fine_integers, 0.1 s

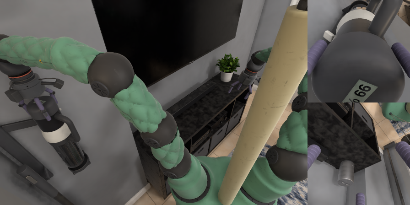R 580 -215 445, -3 28 -96, -79 -59 -15, 102. L 135 664 743, 0 8 -100, -71 -70 -6, 91. Camera -267 176 1116, 75 13 -64, 8 -99 -11
58049,-21536,44489,-26016,12713,2210,10155,13501,66434,74325,-28289,11756,429,9081

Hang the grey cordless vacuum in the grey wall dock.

58032,-21607,44485,-26012,12711,2210,10155,13830,66447,73560,-28258,11746,470,8137
